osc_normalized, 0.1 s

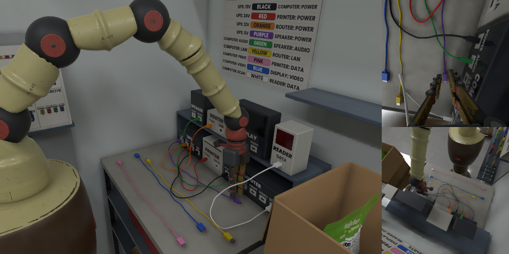R 679 -131 44, 1 -7 -100, 96 26 -1, 20. Base. Camera 85 -756 660, 50 77 -40, 84 -54 0

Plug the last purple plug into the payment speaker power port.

[-0.003, 0.000, -0.034, 0.000, 0.000, 0.000, 0.70, 0.000, 0.000, 0.000]
